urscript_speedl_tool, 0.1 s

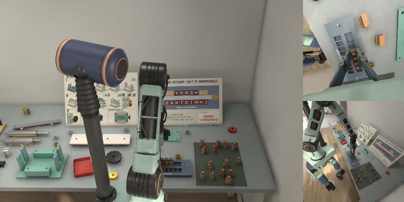R -17 1158 1164, 0 100 0, 6 0 100, 24. Base. Camera 2015, -2 58 82, 100 4 0

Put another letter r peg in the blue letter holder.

speedl(in_tool([0.000, 0.000, 0.000, 0.00, 0.00, 0.00]), a=5)
rq_move(196)
set_base([0.000, 0.000, 0.00])
